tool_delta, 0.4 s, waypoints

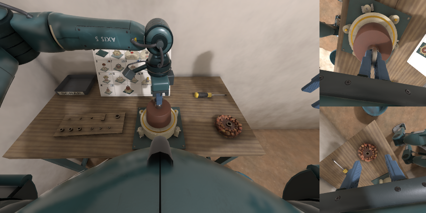R 390 198 203, -3 100 1, -35 0 -94, 52. L -4 304 286, 0 100 0, -12 0 99, 9. Base. Head 0 50. Camera 491, 0 77 64, 100 0 0

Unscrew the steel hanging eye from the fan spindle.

R500500500 L500500514500500500491
